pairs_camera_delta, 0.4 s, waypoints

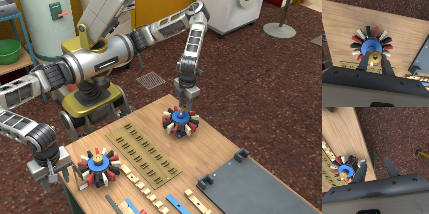R -320 236 957, -2 74 67, -78 40 -47, 50. L 100 0 1294, -2 75 66, 57 55 -61, 32. Base. Camera 1010, 2 -74 -67

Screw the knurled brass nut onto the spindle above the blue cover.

R: position x=+0 y=+0 z=+0 | L: position x=-13 y=+4 z=+10 rotation rx=+0.6 ry=-6.1 rz=-5.1 grip=-9
